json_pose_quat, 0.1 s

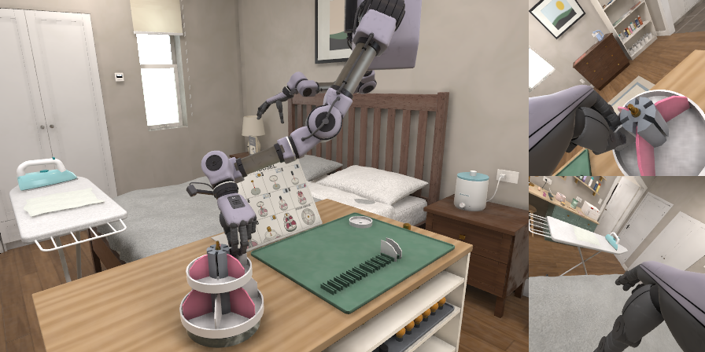R 439 -412 404, 19 2 -98, 98 -7 19, 96, tips 15 -12 123, 26 105 124, 5 106 125, -16 106 122, -40 102 103. L 417 544 189, -3 5 -100, 61 -79 -6, 0, tips 14 -40 125, 21 -54 126, 5 -54 125, -12 -43 56, -28 -40 50. Base. Camera 216 1343 603, 14 -95 -26, -99 -14 -4
{"right": {"position": [0.439, -0.412, 0.404], "rotation": [0.059, 0.728, 0.678, 0.075], "gripper": 0.096, "thumb": [0.015, -0.012, 0.123], "index": [0.026, 0.105, 0.124], "middle": [0.005, 0.106, 0.125], "ring": [-0.016, 0.106, 0.122], "little": [-0.040, 0.102, 0.103]}, "left": {"position": [0.417, 0.544, 0.189], "rotation": [0.029, -0.946, -0.323, 0.007], "gripper": 0.000, "thumb": [0.014, -0.040, 0.125], "index": [0.021, -0.054, 0.126], "middle": [0.005, -0.054, 0.125], "ring": [-0.012, -0.043, 0.056], "little": [-0.028, -0.040, 0.050]}, "base": [0.000, 0.000, 0.000]}

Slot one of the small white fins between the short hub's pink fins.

{"right": {"rotation": [0.059, 0.728, 0.679, 0.074]}, "left": {"position": [0.417, 0.544, 0.188], "thumb": [0.016, -0.049, 0.122], "index": [0.021, -0.048, 0.124], "middle": [0.005, -0.050, 0.123]}}
